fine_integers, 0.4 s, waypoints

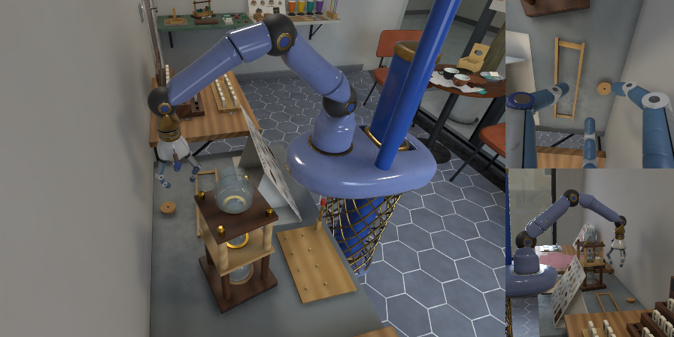R 599 93 226, -1 -2 -100, 93 -36 0, 67, tips 0 -42 146, 36 21 146, -36 21 147. Base. Camera 522 784 815, -17 -75 -64, -98 20 2
59876,9330,22612,25846,17718,-241,6737,0,-4152,14620,3642,2125,14633,-3580,2073,14666,0,0,0

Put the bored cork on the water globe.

66212,1993,9082,24449,19628,-206,6770,0,-4174,14625,3672,2132,14638,-3607,2090,14671,-3,0,0
